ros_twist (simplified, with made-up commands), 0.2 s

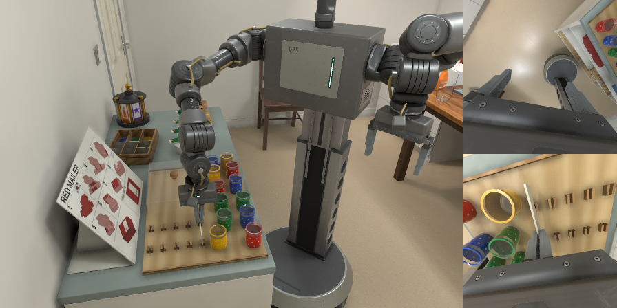R 604 -115 75, 1 0 -100, 71 -70 1, 3. L 409 351 358, 0 0 -100, -19 -98 0, 110. Base. Camera 1195 443 801, -69 -50 -52, -58 81 -1

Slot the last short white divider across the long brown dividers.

right_twist: {linear: {x: -0.014, y: -0.041, z: 0.220}, angular: {x: 0.00, y: -0.01, z: 0.09}}
right_gripper: {position: 0.000}
left_twist: {linear: {x: 0.000, y: 0.000, z: 0.000}, angular: {x: 0.00, y: 0.00, z: 0.00}}
left_gripper: {position: 0.110}
cmd_vel: {linear: {x: 0.000, y: 0.000}, angular: {z: 0.00}}
